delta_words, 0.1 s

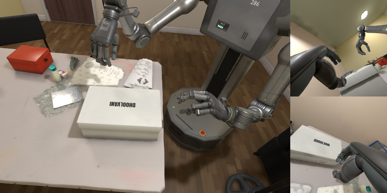R -121 432 601, 2 100 -1, -36 0 -93, 30, tips 18 32 148, 25 80 149, 5 80 149, -15 80 145, -33 82 130. L 180 487 404, -94 35 4, 35 94 1, 60, tips 18 -17 148, 28 -95 149, 8 -94 149, -12 -48 79, -26 -47 71. Camera 1367, 5 74 67, 100 -7 0

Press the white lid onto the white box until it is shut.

R right 0t500500500i500501500m500501500r500499500l500501500 L up 1 tipaway 0 open 1t500500500i500500500m500500500r500500499l500500500
